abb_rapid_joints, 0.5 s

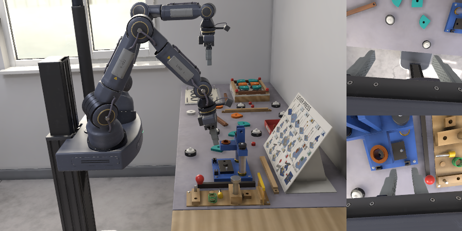R joints -33 38 -34 106 1 30 8, 498 -167 172, 22 2 -98, -8 -100 -4, 28. L joints -12 23 0 70 -20 91 12, 496 219 411, 0 0 -100, 0 -100 0, 110. Torso joints 579. Base. Camera 406 -1514 772, -5 94 -34, 100 3 -5
T_ROB_R: MoveAbsJ [-32.9,38.0,-34.4,105.8,1.1,30.2,8.4], vmax, fine, tool0;
T_ROB_R: g_MoveTo 28.0;
T_ROB_L: MoveAbsJ [-11.7,22.9,-0.3,70.4,-19.5,90.8,11.9], vmax, fine, tool0;
T_ROB_L: g_MoveTo 110.0;
Set_torso [578.6];
Set_base [0.0,0.0,0.0];

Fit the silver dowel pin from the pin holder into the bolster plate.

T_ROB_R: MoveAbsJ [-6.4,27.3,-20.9,133.2,-10.4,-13.5,-8.3], vmax, fine, tool0;
T_ROB_L: MoveAbsJ [-11.7,23.0,-0.3,70.4,-19.5,90.7,11.9], vmax, fine, tool0;
